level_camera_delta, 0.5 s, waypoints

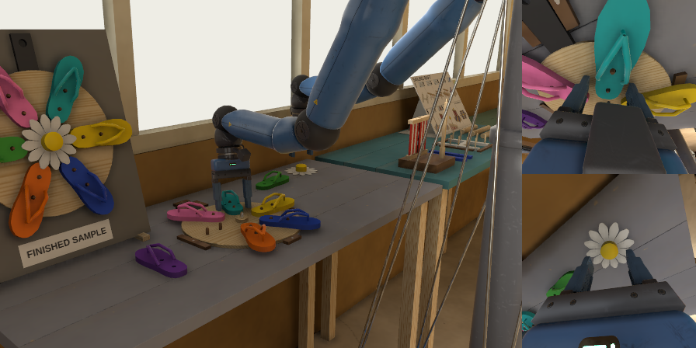R 135 393 1704, 0 100 0, 91 0 41, 60. L -75 435 1275, 6 98 -20, 95 0 30, 69. Base. Camera 461, 0 27 96, 100 1 0

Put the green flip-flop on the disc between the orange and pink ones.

R500500500 L503463506504503500500 B500500500
